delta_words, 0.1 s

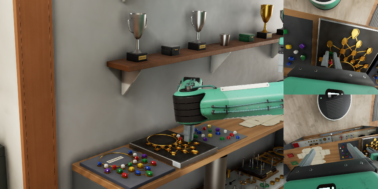R 587 359 1701, 0 100 0, -71 0 -71, 110. L 197 631 1614, 0 100 0, -70 0 -71, 14. Camera 671, 1 27 96, 100 -2 0

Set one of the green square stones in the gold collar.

R right 0 tipaway 0 L down 1 tipaway 0 open 15
